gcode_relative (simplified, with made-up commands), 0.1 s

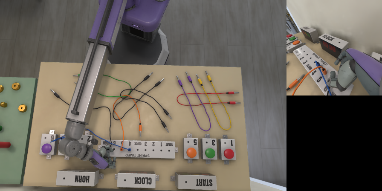R 800 279 82, -52 35 -78, 72 68 -17, 8, tips 18 29 104, 18 67 105, 6 36 86, -9 31 78, -18 32 70. Base. Camera 718 388 1120, -21 -9 -97, -38 92 0

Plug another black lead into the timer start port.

G91 G1 X-0.9 Y0.5 Z3.9 A-0.2 B-0.3 C-1.2 S7.3
